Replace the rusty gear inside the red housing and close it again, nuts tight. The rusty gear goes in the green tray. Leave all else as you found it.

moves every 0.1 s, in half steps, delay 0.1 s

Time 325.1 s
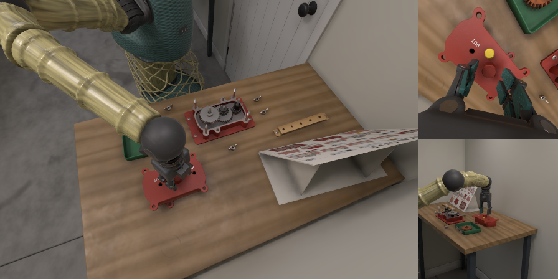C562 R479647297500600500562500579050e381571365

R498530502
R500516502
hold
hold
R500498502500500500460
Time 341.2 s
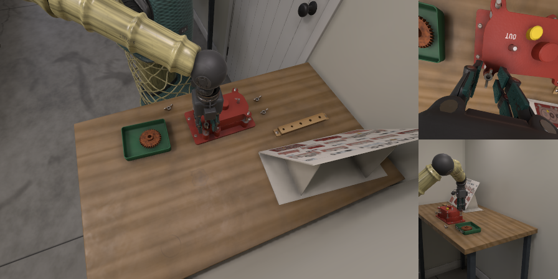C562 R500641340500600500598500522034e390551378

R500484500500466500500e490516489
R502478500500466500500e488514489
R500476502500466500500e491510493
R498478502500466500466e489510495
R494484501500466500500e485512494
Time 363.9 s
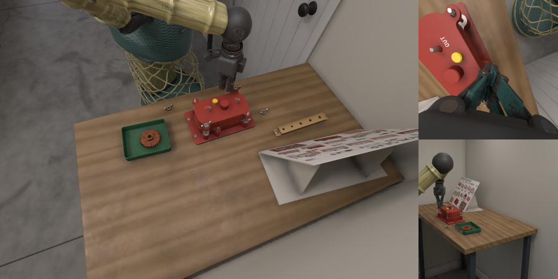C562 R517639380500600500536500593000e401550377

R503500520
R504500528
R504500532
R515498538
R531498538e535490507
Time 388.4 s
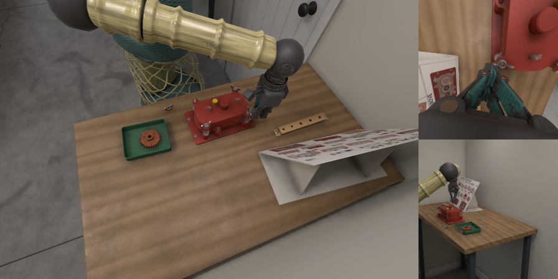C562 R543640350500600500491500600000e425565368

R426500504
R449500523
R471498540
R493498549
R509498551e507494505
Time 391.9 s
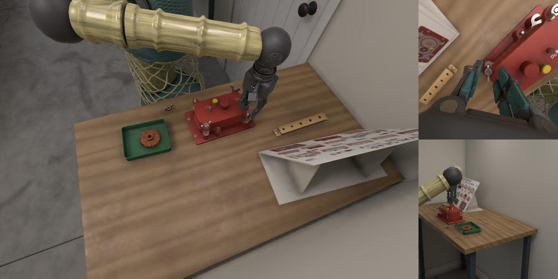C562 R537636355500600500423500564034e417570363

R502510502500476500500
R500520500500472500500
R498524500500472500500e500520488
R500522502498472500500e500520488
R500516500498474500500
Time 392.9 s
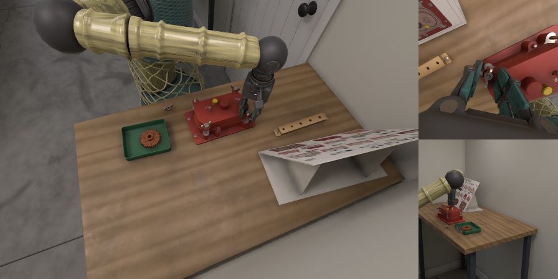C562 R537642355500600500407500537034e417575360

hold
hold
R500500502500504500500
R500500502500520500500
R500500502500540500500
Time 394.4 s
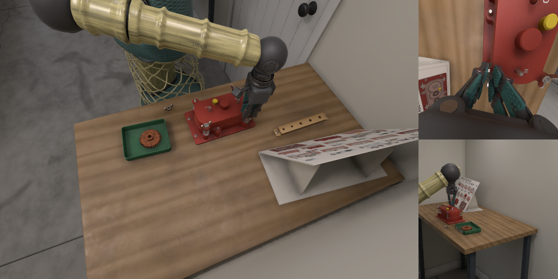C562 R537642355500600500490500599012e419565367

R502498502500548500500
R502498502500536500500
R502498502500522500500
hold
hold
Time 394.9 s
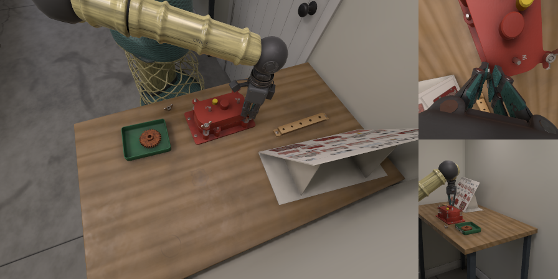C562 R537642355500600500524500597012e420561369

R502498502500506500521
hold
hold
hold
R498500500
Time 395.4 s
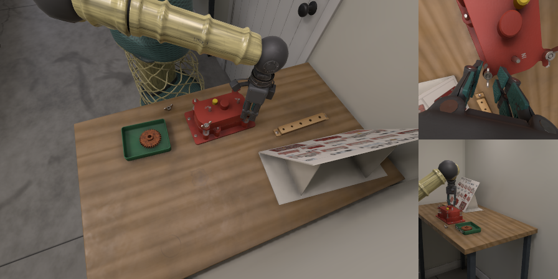C562 R537642355500600500526500597034e420561369

hold
hold
hold
R500486500
R500472500
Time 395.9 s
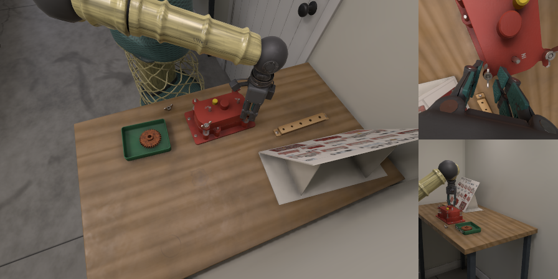C562 R537642355500600500527500596034e420561369

R492462503500496500500
R479460507500492500500e472494502
R451472513500484500500e445502495
R428488518500476500500e424506492
R412498522500472500500e408512490
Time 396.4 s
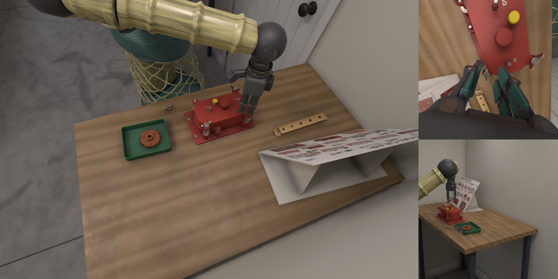C562 R532633357500600500520500598034e413559370

R404498523500472500500e398518492
R398500524500474502500e394526492
R396500524502474502500
R398500524502472502500
R398500524500472502500
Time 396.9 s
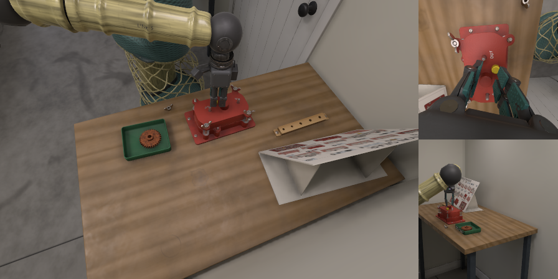C562 R506633362501600499495501600034e385565368

R396500524500472502500e397552500
R398500524500474502500e399562500
R402508522500474502500e406568503
R410520522502472502500e416572504
R426546520502472502500e431574499
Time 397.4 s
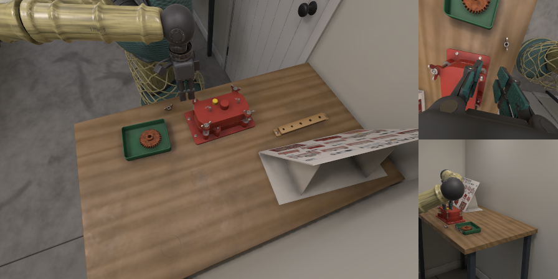C562 R478634368501600499470501595034e357580369

R443570514501472504500e449574493
R459582510500472502500
R469578508500474502500
R477556507500474502500
R489534506500474502500
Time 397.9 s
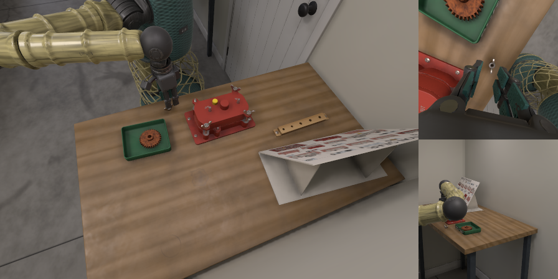C562 R463653372500600500444500583034e342602368

R496516503500484500500
hold
hold
hold
hold
hold
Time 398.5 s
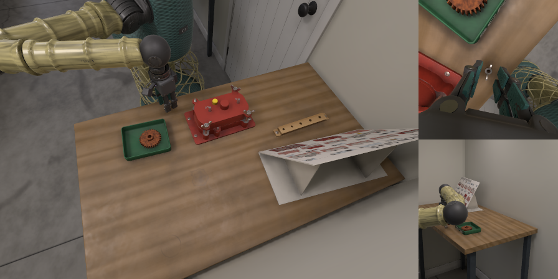C562 R462656372500600500437500577034e341603368

R500512502
R500526502
R500532500
R500528500
R500516502
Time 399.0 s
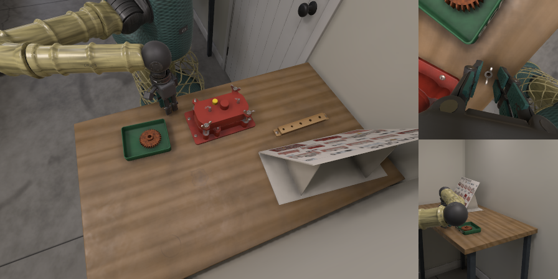C562 R462662372500600500437500577034e341605367

R500504502
hold
R500500500500500500466
hold
hold
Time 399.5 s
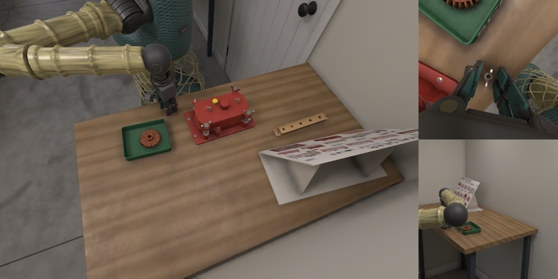C562 R462663372500600500437500577024e341605367

hold
hold
hold
R500486502
R502468502500498500500
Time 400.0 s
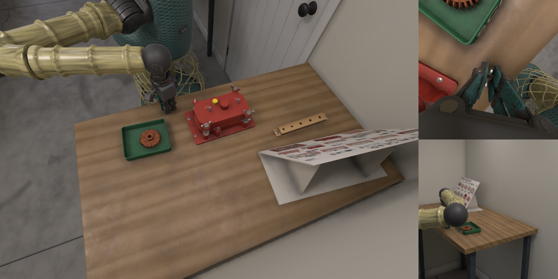C562 R462662372500600500437500578012e341605367

R508448499500490500500
R514432498500482500500e514468502
R520422497500472500500e522460501
R524424497498466500500e527450502
R530428496498462500500e533448502
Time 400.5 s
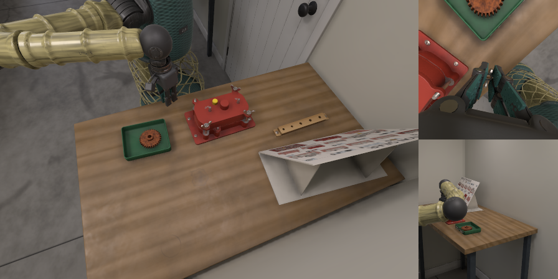C562 R465644372500600500423500563012e345596368

R536434495500462500500e538450501
R547450491500464500500e548450497
R557466490500464500500e556452494
R567482491500462500500
R569496488500462500500
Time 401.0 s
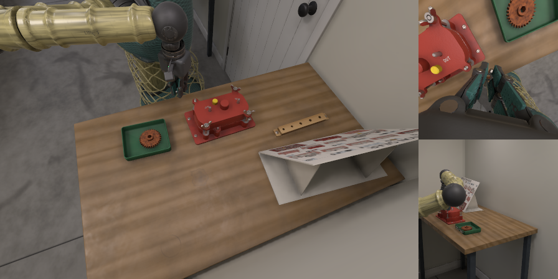C562 R479632369499600500405499533012e359582367

R557508490500466498500
R541516492500472498500
R524524497500484498500
R512528498
R504518501
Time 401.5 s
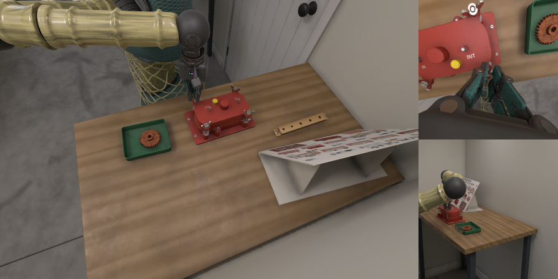C562 R489636368499600500401499513012e368578365

hold
hold
hold
R498506500
R498512500
R498514500
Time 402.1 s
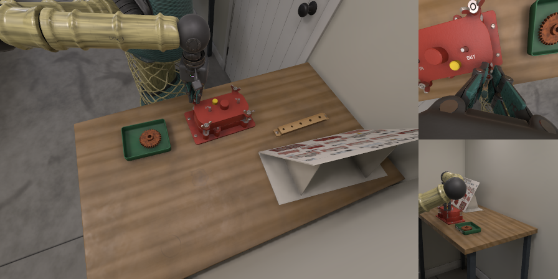C562 R489639368500600500401500513012e369580364

R500512500498504500500
R500506502498522500500e500504498
R500502502500544500500
R500502502500568500500
R500502502500586500500
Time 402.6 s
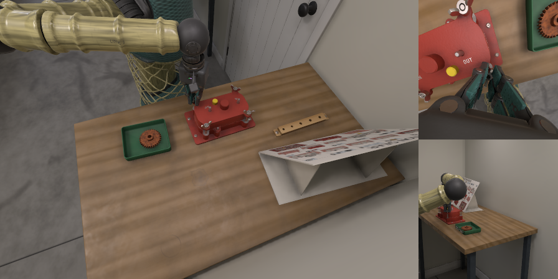C562 R489641367500600500406500535012e369578365

R500502502500592500500e501478510
R500502502500594500500
R502502502502594500500
R502502502502592500500e504474516
R502502502500578500500
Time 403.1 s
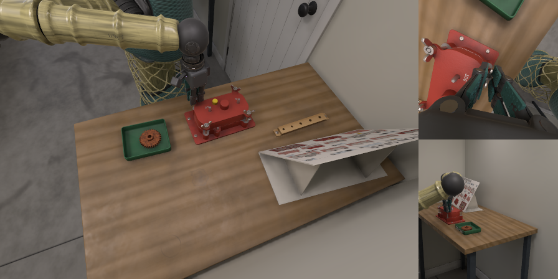C562 R489641367500600500457500590012e369573368

R502502502500558500500
R502502502500532500500e503494504
hold
R502502502502502500500
hold
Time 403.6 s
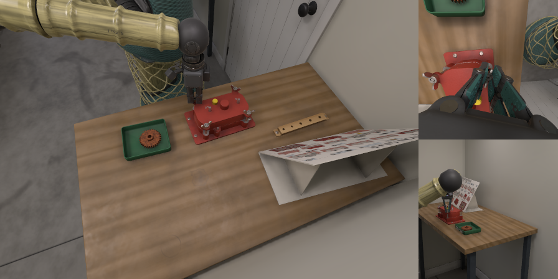C562 R489641367500600499500501600012e369569370

hold
R502502502500500500522
hold
hold
R498500500
hold
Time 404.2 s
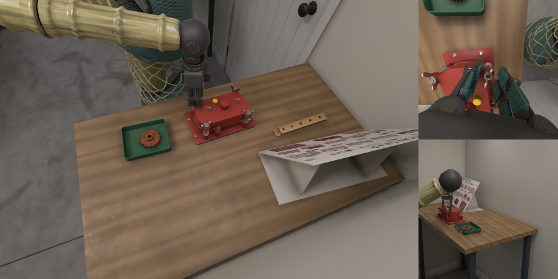C562 R489641368500600500501500600034e370569370

hold
hold
R502496502500486500500
R500490500500472500500
R500484500500466500500
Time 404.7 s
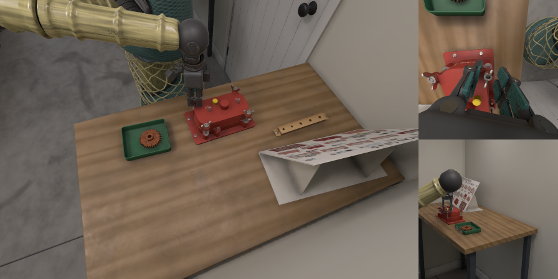C562 R489641368500600500494500600034e369570370

R500478502500466500500
R502476502500466500500
R503478504500466500466e499508494
R503484508500466500500
R502492514500466500500
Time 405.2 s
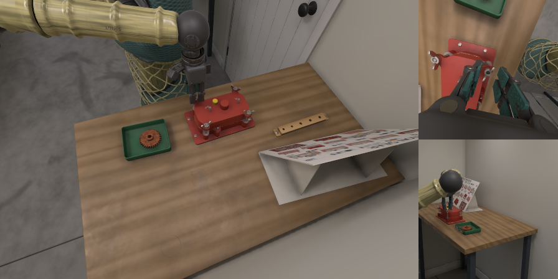C562 R489635368500600500465500594033e369571369

R505496522500466500500
R506500529500466500500
R506504531500466500500
R506506529500468500500
R505514522500478500500e507510493
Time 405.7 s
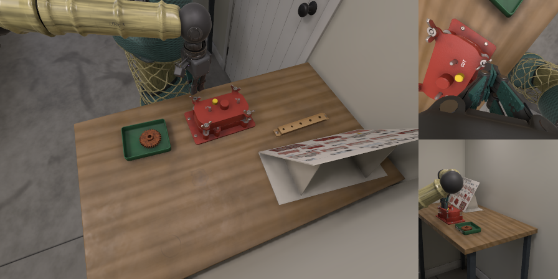C562 R490635374500600500435500576000e370571368

R506524513500488500500
R522518497500494500500
R538506483
R538500471
R523500459
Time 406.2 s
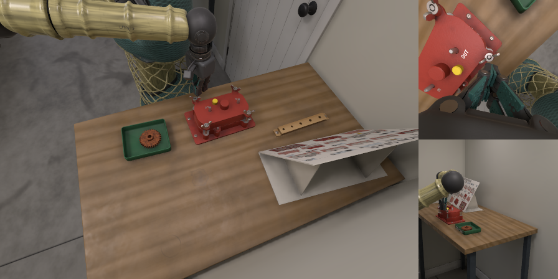C562 R495639375500600500428500570000e375571367

R493500447e491518491
R468500442e464532491
R452500446
R444500459
R447500485
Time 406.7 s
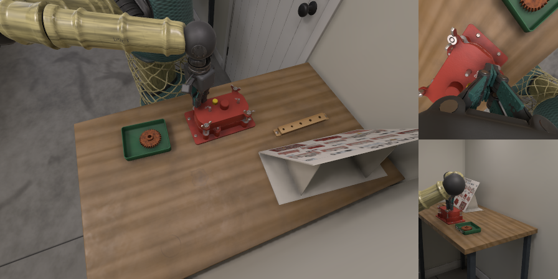C562 R492639361500600500429500570000e371576365

R453500512
R462500533
R474498546
R501498554e502494502
R530500558e532476500
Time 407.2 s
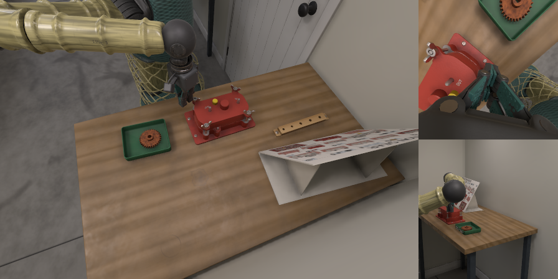C562 R481639364500600500429501570000e360581367

R552500557e555460501
R561498546e561458500
R557500518
R549500489
R540500468
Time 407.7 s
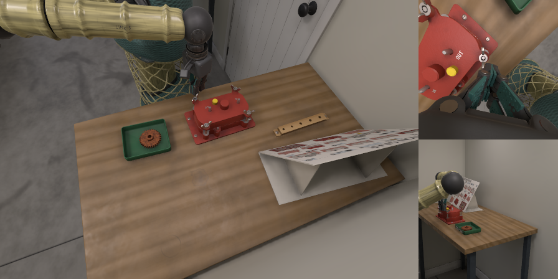C562 R492639376499600499429500570000e373572367

R527500458
R497500448
R468500442e465530493
R450500444e447540493
R444502457
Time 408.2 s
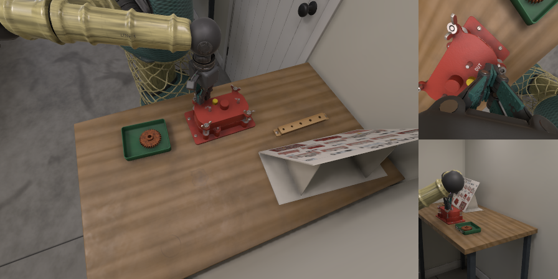C562 R495639364500600500429500570000e375573366

R445500485
R452498515
R462498533
R476498546
R503498554
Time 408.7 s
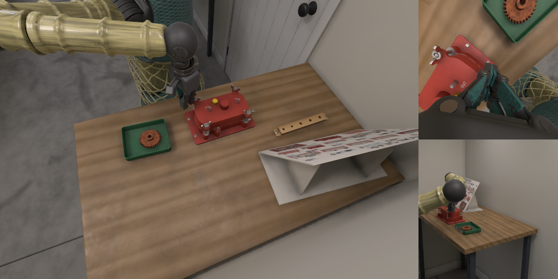C562 R481639363501600500429501570000e360581367

R530500558e532476500
R544500553
R544500538
R534498524
R522500515
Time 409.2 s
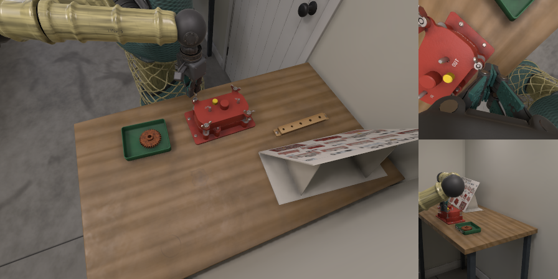C562 R488639375500600499429500570000e368575367

R513500508
hold
R502498502
hold
hold
R508498497
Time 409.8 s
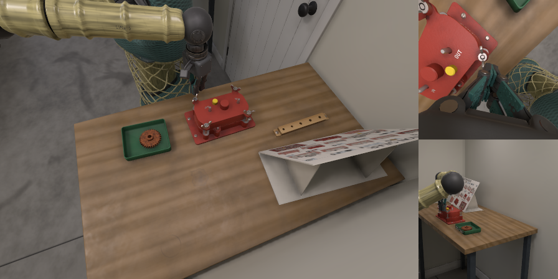C562 R491639377500600500429500570000e371572367

R515498492
R525500489
R528500484
R527500474e523500493
R519500459
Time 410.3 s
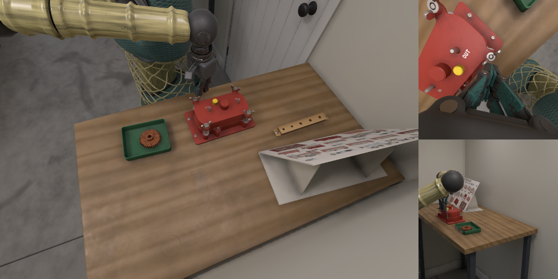C562 R495639375500600500429500570000e376571367

R495502448
R470502444
R450500446
R444500457e443538498
R447500485
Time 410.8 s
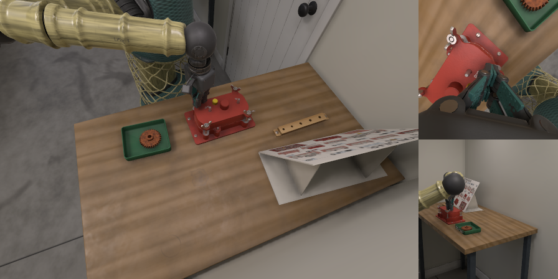C562 R490639360500600500429500570000e368577365

R453500512
R460498534
R474498546
R504498556
R532500560e534472499
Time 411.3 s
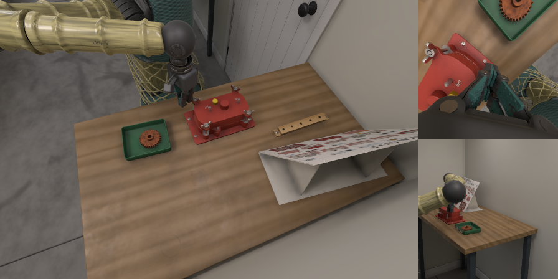C562 R480639364501600500429501570000e360581367

R552500557e554464499
R559498544e563460499
R555500517
R549500491
R540500470
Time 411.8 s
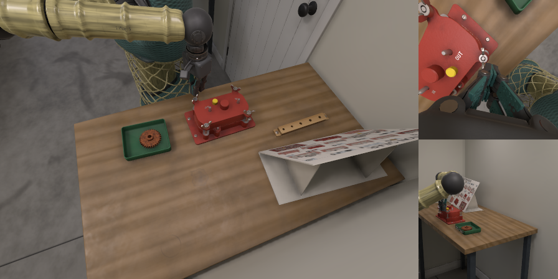C562 R493640375499600499429500570000e375571367

R526500456
R497500446
R468500444e465530493
R450500446e447540493
R444502457
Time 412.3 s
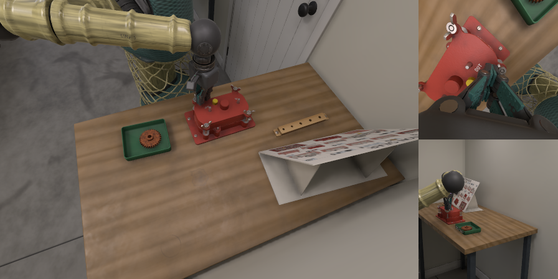C562 R495639364500600500429500570000e375573366

R445500485
R451498513
R462498531
R473500542
R494500543
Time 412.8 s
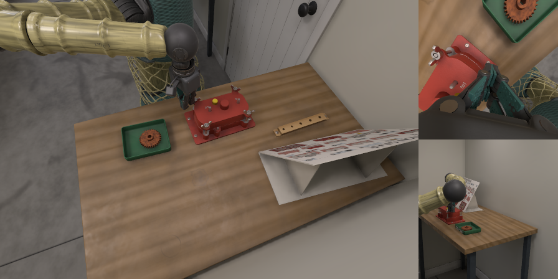C562 R482640362501600500429501570000e361581366

R511496535
R513486520
R507476509502498500534e506494501
R506478501502486500500e506500497
R512490498500474500500e511500494
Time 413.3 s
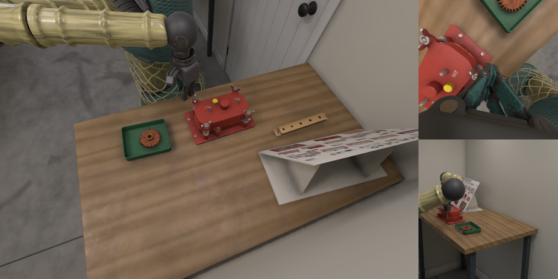C562 R482637369500600500428500569002e362579367

R518498498500468500500
R518498498500466500500
R518498498500466500500
R518500498500468500500
R516500498500468500500
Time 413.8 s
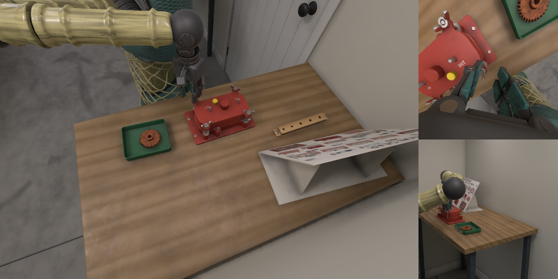C562 R486636368500600500411500547034e365578366

R514498498498466500500
R510498499498466498500
R506498499500470498500e503512494
R502500502500482500500
hold
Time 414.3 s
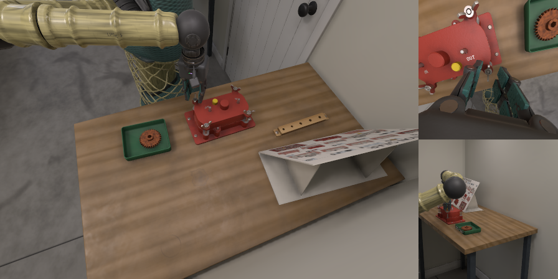C562 R489636367500600500401500516034e369579365

R500498502
hold
R500500500
hold
hold
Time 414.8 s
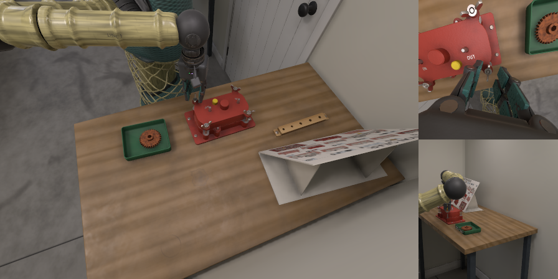C562 R489636367500600500401500515034e368579365

R502500500
hold
hold
hold
R500510502500488500500
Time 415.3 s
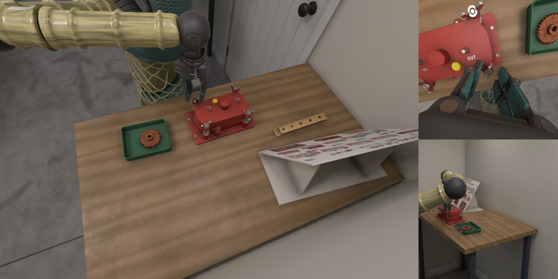C562 R489636367500600500401500515034e369579364

R500522502500478500500
R500528502500474500500
R498524502500476500500
R500514502500484500500
hold
